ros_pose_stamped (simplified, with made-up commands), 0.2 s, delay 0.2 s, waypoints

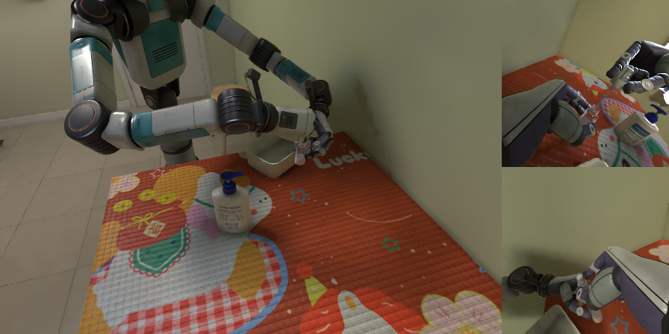R 631 -102 967, -12 80 -58, 98 17 3, 0, tips 15 34 121, 15 64 122, 7 32 70, -8 28 65, -17 31 57. L 632 -96 872, -34 -86 -39, -94 34 6, 21, tips 15 -29 121, 23 -65 123, 6 -66 122, -8 -29 64, -17 -31 56. Camera 834 -674 1319, -42 64 -64, 86 51 -6
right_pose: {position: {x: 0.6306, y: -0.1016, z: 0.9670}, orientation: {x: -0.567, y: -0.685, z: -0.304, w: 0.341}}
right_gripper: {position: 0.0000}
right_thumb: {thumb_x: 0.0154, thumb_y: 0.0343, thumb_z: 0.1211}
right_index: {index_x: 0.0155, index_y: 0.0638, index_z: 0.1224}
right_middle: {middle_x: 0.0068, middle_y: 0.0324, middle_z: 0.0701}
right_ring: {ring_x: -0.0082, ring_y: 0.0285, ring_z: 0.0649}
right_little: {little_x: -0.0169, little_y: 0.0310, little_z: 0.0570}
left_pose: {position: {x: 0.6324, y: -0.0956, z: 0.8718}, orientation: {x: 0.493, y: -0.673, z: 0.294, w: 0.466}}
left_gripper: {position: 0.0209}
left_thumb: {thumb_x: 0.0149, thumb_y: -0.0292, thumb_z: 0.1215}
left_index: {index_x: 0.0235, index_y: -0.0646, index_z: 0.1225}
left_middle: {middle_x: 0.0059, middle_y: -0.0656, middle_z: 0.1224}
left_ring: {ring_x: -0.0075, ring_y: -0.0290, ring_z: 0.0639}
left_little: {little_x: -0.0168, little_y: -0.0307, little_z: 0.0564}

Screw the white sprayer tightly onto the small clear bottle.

right_pose: {position: {x: 0.6305, y: -0.1021, z: 0.9310}, orientation: {x: -0.566, y: -0.686, z: -0.305, w: 0.341}}
right_gripper: {position: 0.0005}
right_thumb: {thumb_x: 0.0162, thumb_y: 0.0459, thumb_z: 0.1171}
right_index: {index_x: 0.0173, index_y: 0.0518, index_z: 0.1197}
right_middle: {middle_x: 0.0067, middle_y: 0.0324, middle_z: 0.0700}
right_ring: {ring_x: -0.0086, ring_y: 0.0288, ring_z: 0.0635}
right_little: {little_x: -0.0163, little_y: 0.0310, little_z: 0.0578}
left_pose: {position: {x: 0.6324, y: -0.0952, z: 0.8720}, orientation: {x: 0.495, y: -0.675, z: 0.292, w: 0.463}}
left_gripper: {position: 0.0065}
left_thumb: {thumb_x: 0.0188, thumb_y: -0.0553, thumb_z: 0.1104}
left_index: {index_x: 0.0215, index_y: -0.0497, index_z: 0.1185}
left_middle: {middle_x: 0.0054, middle_y: -0.0525, middle_z: 0.1172}
left_ring: {ring_x: -0.0079, ring_y: -0.0289, ring_z: 0.0631}
left_little: {little_x: -0.0165, little_y: -0.0305, little_z: 0.0582}
